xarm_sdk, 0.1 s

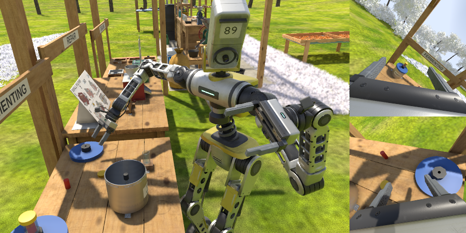R 454 -447 130, 68 -3 -73, -5 -100 -1, 86. L 407 399 518, 92 -39 -7, -33 -84 42, 110. Base. Camera 865 740 828, -55 -71 -44, -78 62 -3
right.set_servo_cartesian([454.3, -446.6, 130.2, -179.4, -42.7, -3.2])
right.set_gripper_position(665)
left.set_servo_cartesian([407.3, 399.0, 518.0, 99.4, -64.7, 58.2])
left.set_gripper_position(850)
base.move(0.0, 0.0, 0.0)

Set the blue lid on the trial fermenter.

right.set_servo_cartesian([453.9, -500.0, 111.1, -180.0, -43.7, -6.8])
left.set_servo_cartesian([407.5, 398.9, 518.0, 99.4, -64.7, 58.2])
base.move(-0.3, -0.1, 0.0)
